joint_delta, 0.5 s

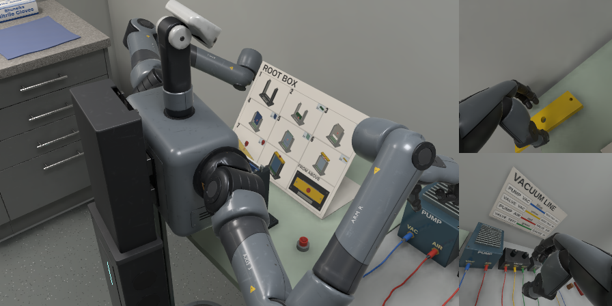R joints -33 72 78 123 -102 91 -154, 369 -445 315, 22 -8 -97, 90 -37 24, 54, tips 17 11 124, 27 81 125, 6 82 125, -13 40 66. L joints 47 95 -67 118 49 -42 66, 577 366 35, 3 -1 -100, -99 -11 -3, 56, tips 17 -10 124, 27 -83 124, 6 -83 124, -13 -40 67. Torso joints 600. Base. Camera -309 -843 943, 40 69 -60, 87 -50 0

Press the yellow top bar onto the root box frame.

R499496497503498497500501t500500500i500500500m500500500r500500499 L502479472482475508519499t499499500i500499500r500500501 T503 B500500500
